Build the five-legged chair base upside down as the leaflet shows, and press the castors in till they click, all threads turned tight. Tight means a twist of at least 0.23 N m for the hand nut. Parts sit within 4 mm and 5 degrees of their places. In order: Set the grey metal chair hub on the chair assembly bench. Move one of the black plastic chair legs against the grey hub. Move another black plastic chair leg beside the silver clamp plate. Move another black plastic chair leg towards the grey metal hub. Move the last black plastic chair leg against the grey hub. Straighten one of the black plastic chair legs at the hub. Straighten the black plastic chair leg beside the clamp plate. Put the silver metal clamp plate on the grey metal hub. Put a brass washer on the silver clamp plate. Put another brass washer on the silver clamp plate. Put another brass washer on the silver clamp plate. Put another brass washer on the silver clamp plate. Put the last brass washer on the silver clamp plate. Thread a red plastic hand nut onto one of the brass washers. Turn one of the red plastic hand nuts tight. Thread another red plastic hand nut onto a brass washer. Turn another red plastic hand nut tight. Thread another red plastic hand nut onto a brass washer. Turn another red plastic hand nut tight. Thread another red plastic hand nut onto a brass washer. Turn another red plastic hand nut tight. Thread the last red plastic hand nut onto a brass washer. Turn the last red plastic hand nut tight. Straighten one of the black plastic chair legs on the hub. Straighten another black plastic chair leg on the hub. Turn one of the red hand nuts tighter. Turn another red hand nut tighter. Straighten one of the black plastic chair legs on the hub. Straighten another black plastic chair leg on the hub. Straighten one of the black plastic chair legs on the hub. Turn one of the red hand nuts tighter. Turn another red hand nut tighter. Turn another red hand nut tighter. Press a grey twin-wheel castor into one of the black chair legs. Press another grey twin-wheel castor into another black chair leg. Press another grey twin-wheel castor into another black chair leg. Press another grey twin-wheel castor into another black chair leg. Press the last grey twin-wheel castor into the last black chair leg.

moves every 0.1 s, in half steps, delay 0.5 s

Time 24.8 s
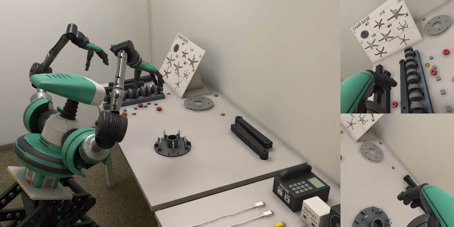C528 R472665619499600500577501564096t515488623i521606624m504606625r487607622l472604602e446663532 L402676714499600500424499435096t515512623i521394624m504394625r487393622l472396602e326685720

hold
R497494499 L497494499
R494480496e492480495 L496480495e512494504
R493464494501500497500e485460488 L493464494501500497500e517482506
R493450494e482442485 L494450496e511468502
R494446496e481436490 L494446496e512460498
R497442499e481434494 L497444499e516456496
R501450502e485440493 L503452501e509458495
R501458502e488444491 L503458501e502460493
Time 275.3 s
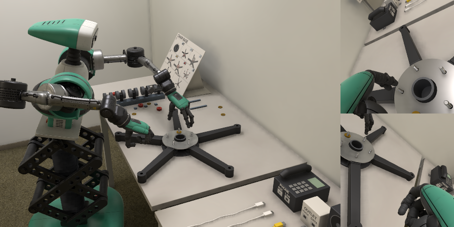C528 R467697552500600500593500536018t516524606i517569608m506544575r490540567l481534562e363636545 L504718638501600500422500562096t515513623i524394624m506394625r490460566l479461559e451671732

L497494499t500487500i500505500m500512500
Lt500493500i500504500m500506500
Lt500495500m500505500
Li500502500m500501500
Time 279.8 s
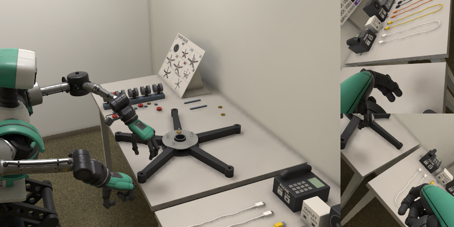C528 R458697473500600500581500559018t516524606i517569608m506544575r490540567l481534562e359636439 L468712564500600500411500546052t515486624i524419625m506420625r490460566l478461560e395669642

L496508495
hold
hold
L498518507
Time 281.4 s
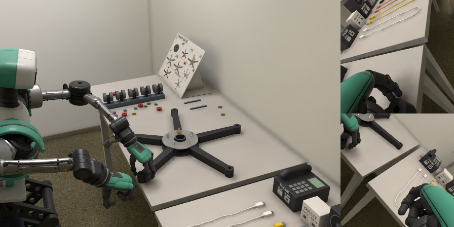C528 R458697473500600500581500559018t516524606i517569608m506544575r490540567l481534562e359636439 L465736561499600500415499553052t515486624i524419625m506420625r490460566l478461560e394680642

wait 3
Lt500494500i500506500m500506500
Lt500489500i500511500m500511500
Lt500488500i500512500m500512500
Lt500489500i500511500m500510500
Lt500498499i500501499m500501499
Lt501494498i499502499m500501499r500500497l501500498
Lt501489497i499504499m500503498
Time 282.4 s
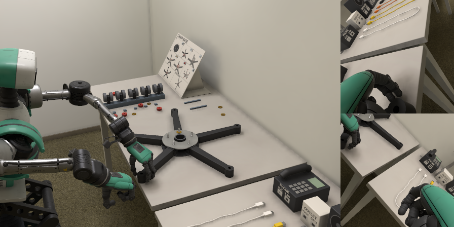C528 R458697473500600500581500559018t516524606i517569608m506544575r490540567l481534562e359636439 L465736561500600500415500553052t515486624i524420625m506420625r490460566l478461560e394680642

Lt501490498i499505499r500500497l501500497
Lt501489498i499508499m500506499r500500497l501500497
Lr500500497
Lt501491499i499507499m500505499r500500497l500500498
Lt501493499i500505499m500503499r500500497l500500498
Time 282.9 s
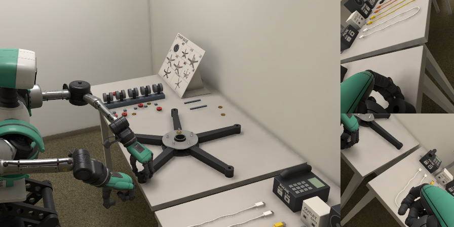C528 R458697473500600500581500559018t516524606i517569608m506544575r490540567l481534562e359636439 L465736561499600500415500553030t515476624i524430625m506431625r490460565l479461559e394680642

Ll500500498
Lt501492498r500499497l500499498
hold
hold
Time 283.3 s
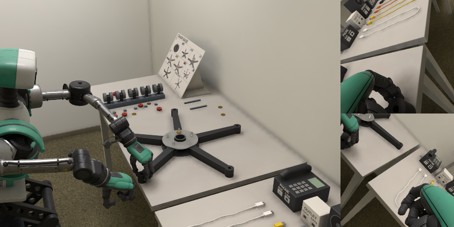C528 R458697473500600500581500559018t516524606i517569608m506544575r490540567l481534562e359636439 L465736560500600500415500553028t515475624i524431626m506432625r490460561l479461555e394680642

L501500497r499499499l500499499
hold
hold
Lt502492498r500498499l500499499
hold
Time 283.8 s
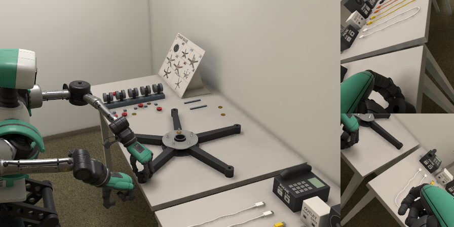C528 R458697473500600500581500559018t516524606i517569608m506544575r490540567l481534562e359636439 L465736561500600500415500553029t515475624i524431626m506432625r490459557l479460552e394680642

hold
Lt501496499i499502499m500501499r500501500
L500498500t499500500i500500501m500500501l500500501
Lt500501500i500499500m500499500
Lt500501500i500498500m500498500
Lt500502500i500498499m500497499
Lt500503500i500497500m500497500
Lt500508500i500492500m500491500r500502502l500500501
Lt500508500i500491500m500491500r500501506l501502505
Lr500501505l501501503
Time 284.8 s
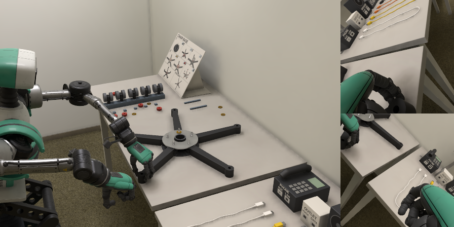C528 R458697473500600500581500559018t516524606i517569608m506544575r490540567l481534562e359636439 L465736560500600500415500553031t515477624i524430626m506432625r490458556l478458551e394680641

Ll501502505
Lr500500502l501501504
Lr500500502l501501503
Lr500500502l500500502
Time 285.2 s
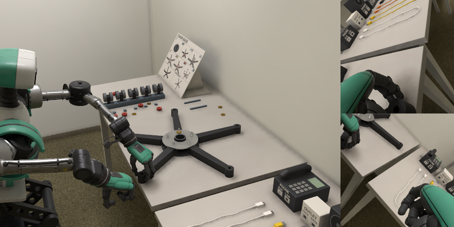C528 R458697473500600500581500559018t516524606i517569608m506544575r490540567l481534562e359636439 L465736560500600500415500553044t515483624i524424626m506424625r490459557l477458552e394680641

Lr500500502l500500501
Lr500500502
Lr500500502
L500492500
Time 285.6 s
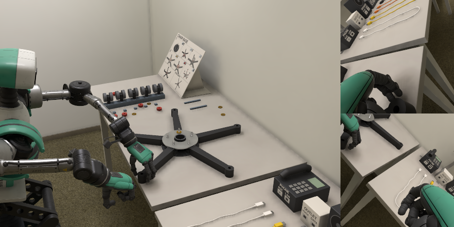C528 R458697473500600500581500559018t516524606i517569608m506544575r490540567l481534562e359636439 L465736560500600500415500553052t514487624i524419625m506420625r490460563l479461558e394680641

L500476500
L500458500
L500448500
L500448500
L500456500
L500470500
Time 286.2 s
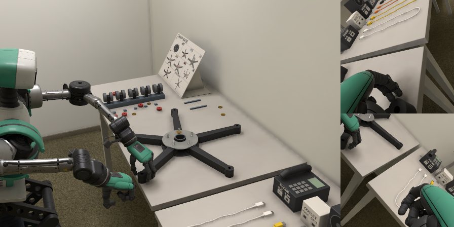C528 R458697473500600500581500559018t516524606i517569608m506544575r490540567l481534562e359636439 L465735560500600500415500553052t514487624i524419625m506420625r490460566l478461559e394680641

hold
hold
hold
Lt500501500i499499500
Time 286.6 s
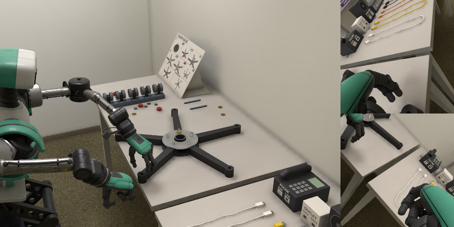C528 R458697473500600500581500559018t516524606i517569608m506544575r490540567l481534562e359636439 L465726560500600500415500553052t514487624i524419625m506420625r490460566l479461559e395676642

Lt501506501i498493501m500510497
Lt500515501i495484501m499528479
Lt500521500i494479499m500534460
Lt500518498i493484497m501522458
Lm501508477
Li498497499m500502492
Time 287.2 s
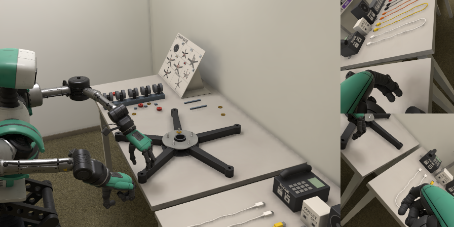C528 R458697473500600500581500559018t516524606i517569608m506544575r490540567l481534562e359636439 L465722560500600500415500553052t514487624i524419625m506420625r490460566l479461559e395674642

Lm500500495
hold
L499500515500494500500t500491501i500505502
L501500538500486500500t500489501i500511502e486492524
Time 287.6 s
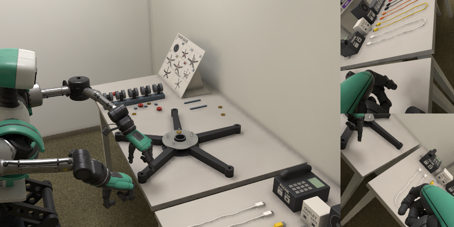C528 R458697473500600500581500559018t516524606i517569608m506544575r490540567l481534562e359636439 L465722560500600500415500553067t515508624i517397625m506456586r490460566l479461559e395674642

L503502567500478500500t500488500i500511501e476492539
L503504590500470500500t500490497i500512497e467496548
L504506605500466500500t500489491i500511491e462500552
L504504609500464500500t501488484i501512484e458500549
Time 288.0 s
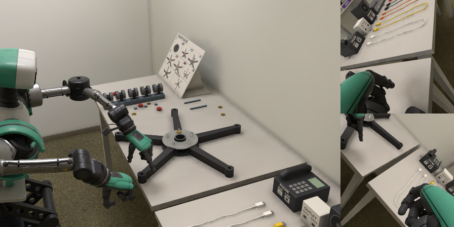C528 R458697473500600500581500559018t516524606i517569608m506544575r490540567l481534562e359636439 L465722560500600500415500553071t515512623i515394624m506457576r490460566l479461559e395674642

L504504609500462500500t501491486i501510486e459500545
L506504609500462500500t501490491i501510492e461498540
L504508609500464500500t499499499i499500501e463500537
L502504610500464500500t500495498i501504498m500500498r500500498l500500499e463498533
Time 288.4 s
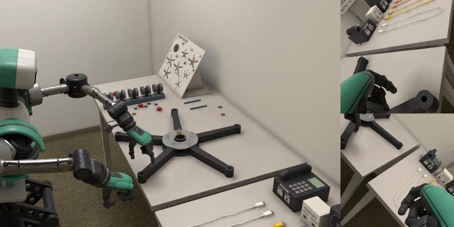C528 R458697473500600500581500559018t516524606i517569608m506544575r490540567l481534562e359636439 L466723573500600500408500539049t515497624i515409625m506457574r490460566l479461559e390673649

L500504609501462502500t500496499i500503499m500500501r500500501l501500500e460498532
L495504608501462502500t500498499i501505498m501500500r500500501e465498526
L491506608502462499500i500501500m500500501l500500501e463500526
L489506609502462499500i500501500e462500525
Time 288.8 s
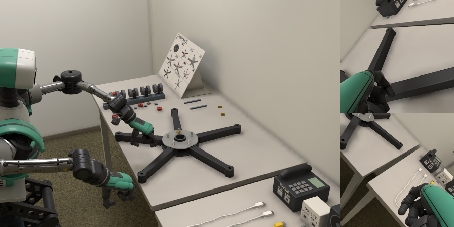C528 R458697473500600500581500559018t516524606i517569608m506544575r490540567l481534562e359636439 L467724596500600500401500513028t516483607i516424608m506457574r490460566l479461559e382673659

L486506607500462500500t501498499i501504499m500500499r500500498l500500499e465500521
L482504609500462500500t501500500i500501500m500500501r500500499l501500500e465498519
L477506606500462500500t501499500i500499500m500500501r500500501e466500519
L475504605501462502500r500500501e466500517
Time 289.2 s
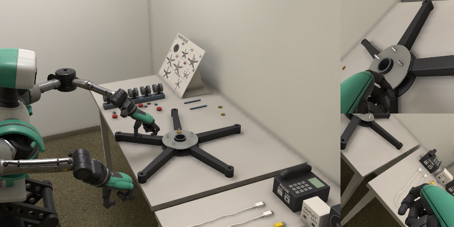C528 R458697473500600500581500559018t516524606i517569608m506544575r490540567l481534562e359636439 L467725619500600499401500486021t516478606i517428608m506457574r490460566l479461559e373673666

L471506607503462501500e467500514
L470504605502462499500i500499500e466498512
L465506602500462500500e468500512
L463504601500462500500e470500511
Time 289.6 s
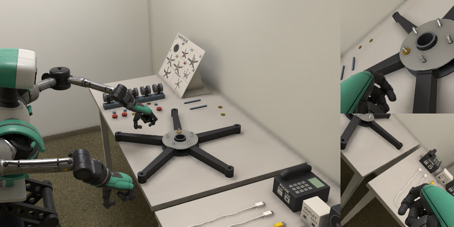C528 R458697473500600500581500559018t516524606i517569608m506544575r490540567l481534562e359636439 L464726642500600499409500459019t517478606i517431607m506457574r490460565l479461559e365673671

L461506604501462502500e474500510
L461506604503462501500e479500508
L462504599502462499500e483500506
L463504597500464500500e484500504
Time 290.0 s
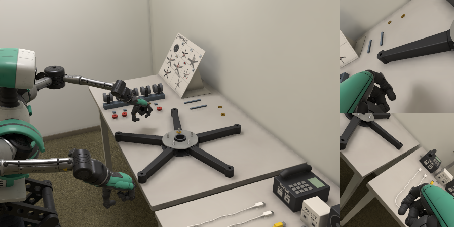C528 R458696473500600500581500559018t516524606i517569608m506544575r490540567l481534562e359636438 L460727661500600500422500438020t517478606i517429607m506457575r490460566l479461560e358673674

L468504582500468500500e490500502
L476502562500476500500
L485502540503486501500
L494500517
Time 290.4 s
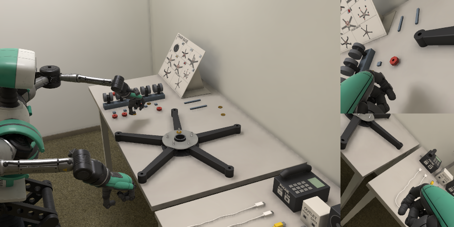C528 R458697473500600500581500559018t516524606i517569608m506544575r490540567l481534562e359636439 L451729686500600500445500417020t517478606i517428607m506457575r490460566l479461560e352673676

L499500503500498500500
hold
hold
L504520499
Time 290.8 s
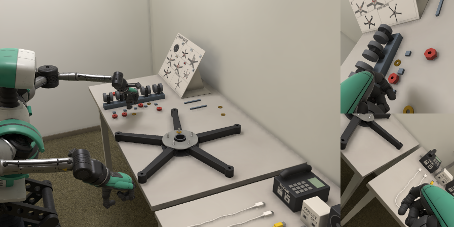C528 R458697473500600500581500559018t516524606i517569608m506544575r490540567l481534562e359636439 L445730703501600499465500406020t517478606i517428607m506457575r490460566l479461560e350673677

L506540498
L508550497
L507546495
L503534497
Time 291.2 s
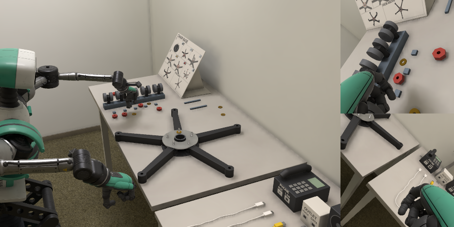C528 R458697473500600500581500559018t516524606i517569608m506544575r490540567l481534562e359636439 L444730705500600500468500405020t517478606i517428607m506457575r490460566l479461560e350673677

L500522500502500499500
L500516500
L500514500
hold
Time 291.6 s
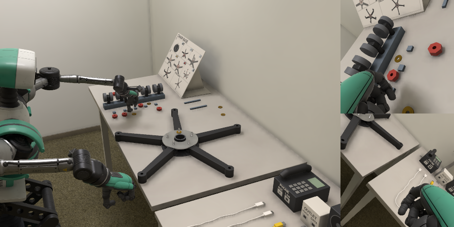C528 R458697473500600500581500559018t516524606i517569608m506544575r490540567l481534562e359636439 L445737705500600500468500405020t517478606i517428607m506457575r490460566l479461560e352676676

hold
hold
Lt500495500i500504500
hold
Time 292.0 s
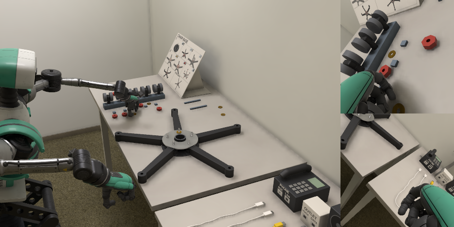C528 R458697473500600500581500559018t516524606i517569608m506544575r490540567l481534562e359636439 L445742705500600500468500405020t517478606i517428607m506457575r490460566l479461560e353678675

Li500505500
Li500505500
Lt500499500
Lt500498500i500505500
Lt500497500i500505500
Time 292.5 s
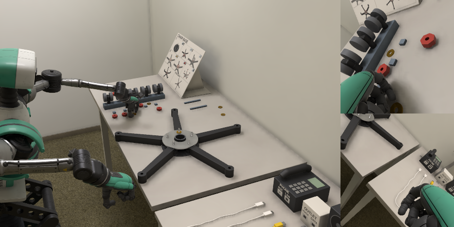C528 R458697473500600500581500559018t516524606i517569608m506544575r490540567l481534562e359636439 L446743705500600500468500405017t517475606i517431607m506457575r490460566l479461560e353678675

Lt500497500i500505500
Lt500500499i500501499m500500499
Lt501497498i501503498m500500497r500500498l500500498
Lr500500497l500500497
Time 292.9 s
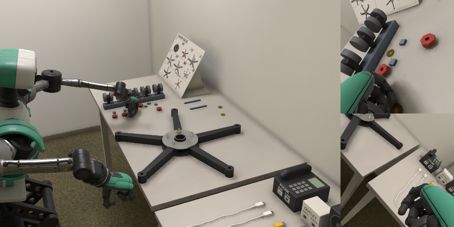C528 R458697473500600500581500559018t516524606i517569608m506544575r490540567l481534562e359636439 L446743705500600500468500405011t517472606i518436607m506457575r490460566l479461560e353678675

Lt501496499i501504499m500500497r500500497
Lm500500497r500500497l500500497
Lt500497498m500500497r500500497
Lm500500497r500500497l501499498
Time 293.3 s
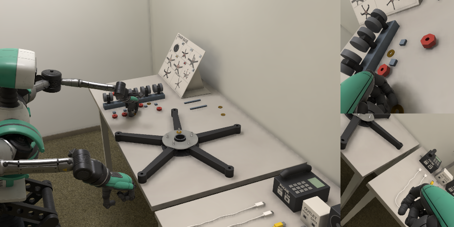C528 R458697473500600500581500559018t516524606i517569608m506544575r490540567l481534562e359636439 L446743705500600500468501405009t517472606i518438608m506457574r490460566l479461560e353678675

Lm500500497r500500497l501499498
hold
Lm500500497r500499498l500499498
hold
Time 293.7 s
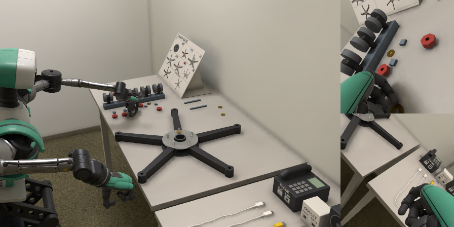C528 R458697473500600500581500559018t516524606i517569608m506544575r490540567l481534562e359636439 L446743705500600500468501405009t518471607i518438608m506457570r490460563l479461556e353678675

hold
L500496500m500499499r499499499
L500488500
L500472500
L500458500
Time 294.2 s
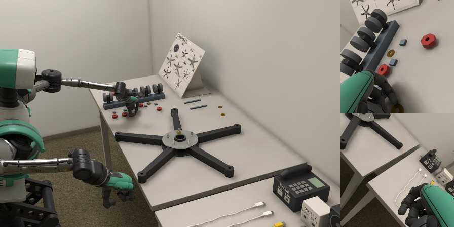C528 R458697473500600500581500559018t516524606i517569608m506544575r490540567l481534562e359636439 L446743705500600500468501405009t518470607i518438608m506456566r490460559l479460553e353678675

L499446498e497476503
L500436500
L500438500
L500454500
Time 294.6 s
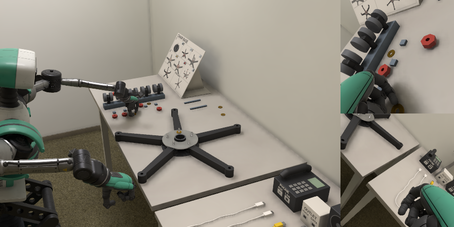C528 R458697473500600500581500559018t516524606i517569608m506544575r490540567l481534562e359636439 L445743705500600500468500405009t518470607i518437608m506456564r490459558l479459552e353678676

L500470500
L500486500
hold
hold
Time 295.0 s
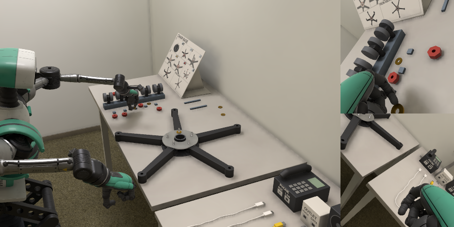C528 R458696473500600500581500559018t516524606i517569608m506544575r490540567l481534562e359636439 L446733705501600501468501405009t518470607i518437608m506456564r490458557l479459552e352674676

L504476492
L511454479500504500500
L526450454500508500500
L539462432499512498500
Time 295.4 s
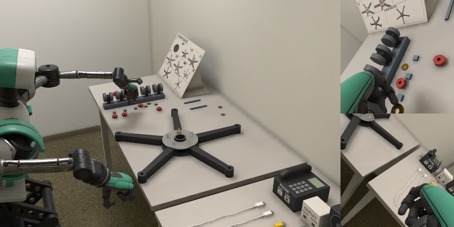C528 R458697473500600500581500559018t516524606i517569608m506544575r490540567l481534562e359636438 L445725705500600501468501405009t518470607i518437608m506456564r490458557l479459552e352672676

L549478418501516497500e530490489
L552492410501518497500e538492486
L553500406501518497500e542498482
L553500406499518498500e546502479
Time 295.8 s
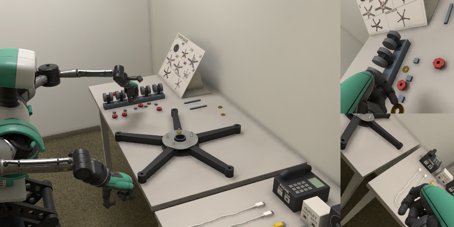C528 R458696473500600500581500559018t516524606i517569608m506544575r490540567l481534562e359636439 L447720703500600501467501406009t518470607i518437608m506456564r490458557l479459552e352671676

L553500408499518496500e547500476
L553500408500518496500e548500474
L553498408500518496500
L553500408501518497500
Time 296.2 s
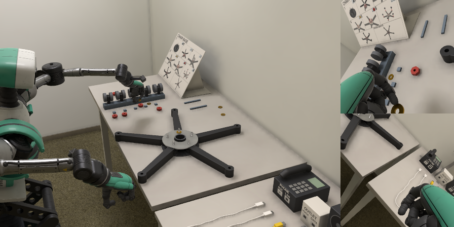C528 R458697473500600500581500559018t516524606i517569608m506544575r490540567l481534562e359636439 L456715687502600501457502410009t518470607i518437608m506456564r490458557l479459552e359669674

L553500408499518498500
L553500406499516496500e551498458
L551498407500516496500
L552500409500518496500
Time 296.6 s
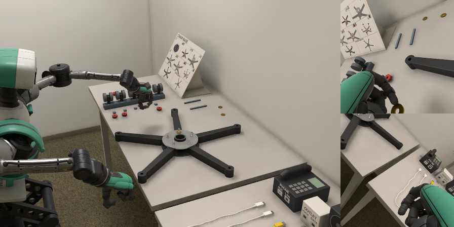C528 R458697473500600500581500559018t516524606i517569608m506544575r490540567l481534562e359636439 L466715670504600501447503415009t518470607i518437608m506456564r490458557l479459552e369669669

L548512416499518496500
L543524427499514496500
L528534449501510497500
L517536470e514510480
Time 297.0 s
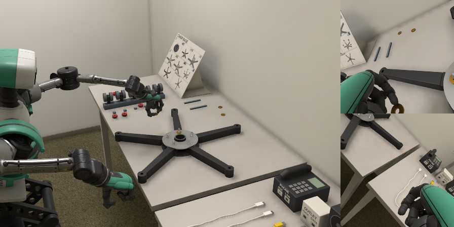C528 R458696473500600500581500559018t516524606i517569608m506544575r490540567l481534562e359636439 L479715648506600500436504424009t518470607i518437609m506456564r490458557l479459552e380670661

L507522489499502498500
L501508497
hold
hold
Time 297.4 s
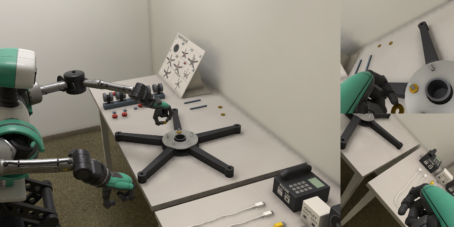C528 R458697473500600500581500559018t516524606i517569608m506544575r490540567l481534562e359636439 L488717632508600499428505431009t518470607i518437609m506456564r490458557l479459552e389671651

L501512502
L501524504
L501524504
L501516502
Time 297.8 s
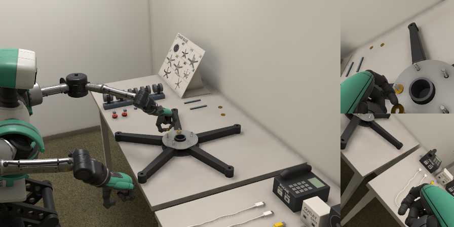C528 R458697473500600500581500559018t516524606i517569608m506544575r490540567l481534562e359636439 L491722626509600499425506434009t518470607i518437609m506456564r490458557l479459552e391673648

L498512501
L497510499
Lt500498499i501505497r500499500
L500502500
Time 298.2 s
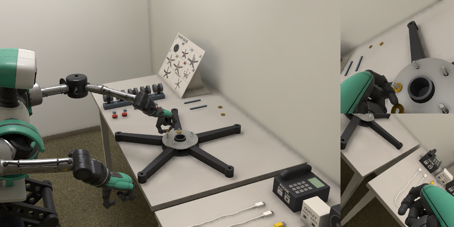C528 R458697473500600500581500559018t516524606i517569608m506544575r490540567l481534562e359636439 L491724626509600499425506434009t518470607i518437609m506456564r490458557l479459552e391674648

hold
hold
L500508500
L500516500
